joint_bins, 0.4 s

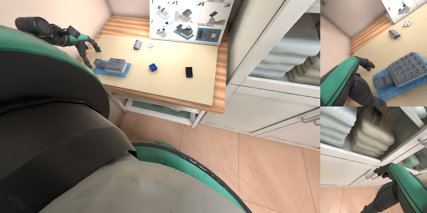R joints 98 80 -97 111 -121 58 -129, 527 -359 116, -1 0 -100, 99 -17 -1, 96, tips 15 -12 123, 21 106 124, 4 106 125, -13 107 122, -28 104 102. L joints -27 35 63 117 55 -80 0, 295 589 95, 0 -2 -100, -90 -43 1, 88, tips 14 5 124, 23 -98 126, 6 -98 125, -10 -40 64, -22 -40 57. Torso joints 235. Base. Camera 112 39 465, 32 30 -90, 56 -82 -8

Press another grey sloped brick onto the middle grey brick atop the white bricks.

128 128 128 128 128 128 128 255 128 128 128 128 128 128 128 128 128 128 128 128 128 128 128 126 121 144 98 129 140 103 228 129 128 128 128 128 128 128 128 128 128 128 130 128 128 129 128 128 128 128
